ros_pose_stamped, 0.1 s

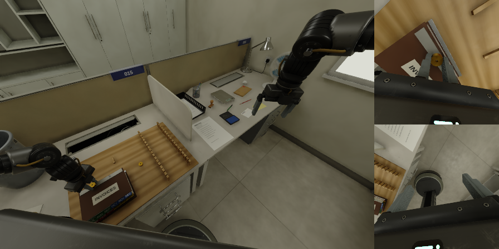R 569 -285 428, 0 0 -100, 0 -100 0, 110. L 287 520 98, 0 0 -100, 100 1 0, 24. Base. Camera 131 10 777, 69 8 -72, 12 -99 0
right_pose: {position: {x: 0.5689, y: -0.2847, z: 0.4278}, orientation: {x: 1.000, y: 0.000, z: -0.001, w: 0.000}}
right_gripper: {position: 0.1100}
left_pose: {position: {x: 0.2872, y: 0.5202, z: 0.0979}, orientation: {x: 0.704, y: 0.711, z: 0.001, w: 0.002}}
left_gripper: {position: 0.0243}
base: {forward: 0.0000, left: 0.0000, turn_left: 0.000}

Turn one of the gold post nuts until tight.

right_pose: {position: {x: 0.5683, y: -0.2849, z: 0.4280}, orientation: {x: 1.000, y: 0.000, z: 0.000, w: 0.000}}
left_pose: {position: {x: 0.2865, y: 0.5202, z: 0.0987}, orientation: {x: 0.767, y: 0.641, z: 0.000, w: 0.002}}
left_gripper: {position: 0.0000}
base: {forward: -0.0001, left: 0.0002, turn_left: 0.000}
